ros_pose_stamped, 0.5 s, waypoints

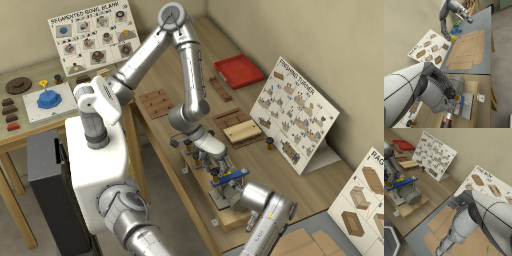R 477 -266 248, -22 12 -97, 89 43 -15, 104, tips 9 -10 133, 25 112 135, 7 113 135, -11 113 131. L 407 0 212, 0 0 -100, -78 63 0, 29, tips 15 -27 134, 26 -72 136, 7 -74 135, -11 -44 71. Base. Camera 127 -1173 1492, 14 73 -66, 96 -26 -9
right_pose: {position: {x: 0.4771, y: -0.2659, z: 0.2477}, orientation: {x: -0.532, y: -0.838, z: 0.009, w: 0.125}}
right_gripper: {position: 0.1037}
right_thumb: {thumb_x: 0.0088, thumb_y: -0.0100, thumb_z: 0.1331}
right_index: {index_x: 0.0249, index_y: 0.1123, index_z: 0.1349}
right_middle: {middle_x: 0.0065, middle_y: 0.1127, middle_z: 0.1353}
right_ring: {ring_x: -0.0114, ring_y: 0.1131, ring_z: 0.1313}
left_pose: {position: {x: 0.4068, y: -0.0005, z: 0.2116}, orientation: {x: -0.430, y: 0.903, z: 0.000, w: 0.001}}
left_gripper: {position: 0.0292}
left_thumb: {thumb_x: 0.0148, thumb_y: -0.0275, thumb_z: 0.1343}
left_index: {index_x: 0.0260, index_y: -0.0720, index_z: 0.1356}
left_middle: {middle_x: 0.0067, middle_y: -0.0738, middle_z: 0.1354}
left_ring: {ring_x: -0.0106, ring_y: -0.0438, ring_z: 0.0713}
base: {forward: 0.0000, left: 0.0000, turn_left: 0.000}

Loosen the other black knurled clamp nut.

right_pose: {position: {x: 0.4771, y: -0.2658, z: 0.2477}, orientation: {x: -0.532, y: -0.838, z: 0.009, w: 0.125}}
right_thumb: {thumb_x: 0.0088, thumb_y: -0.0099, thumb_z: 0.1331}
right_index: {index_x: 0.0249, index_y: 0.1122, index_z: 0.1349}
right_middle: {middle_x: 0.0065, middle_y: 0.1127, middle_z: 0.1354}
right_ring: {ring_x: -0.0114, ring_y: 0.1130, ring_z: 0.1314}
left_pose: {position: {x: 0.4068, y: 0.0001, z: 0.2115}, orientation: {x: -0.566, y: 0.824, z: 0.001, w: 0.000}}
left_gripper: {position: 0.0091}
left_thumb: {thumb_x: 0.0159, thumb_y: -0.0426, thumb_z: 0.1305}
left_index: {index_x: 0.0244, index_y: -0.0618, index_z: 0.1332}
left_middle: {middle_x: 0.0068, middle_y: -0.0653, middle_z: 0.1331}
left_ring: {ring_x: -0.0105, ring_y: -0.0438, ring_z: 0.0683}
base: {forward: -0.0001, left: 0.0000, turn_left: 0.000}
